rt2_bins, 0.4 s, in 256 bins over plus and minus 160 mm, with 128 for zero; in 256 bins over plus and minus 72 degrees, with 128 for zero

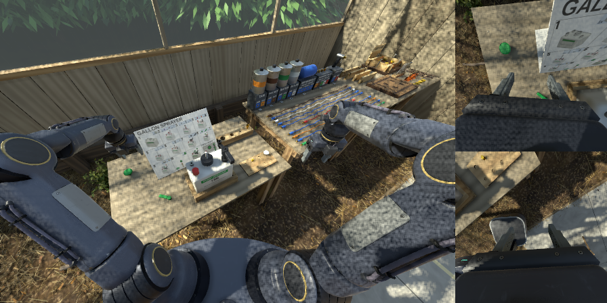R 445 -345 311, 0 0 -100, 0 -100 0, 72. L 536 472 223, 19 7 -98, 33 -94 0, 70. Base. Head 0 49. Camera 64 13 799, 65 -1 -76, 0 -100 1

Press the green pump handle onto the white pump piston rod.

0 128 128 128 128 128 128 89 138 177 74 128 128 137 93 128 128 128 128 128
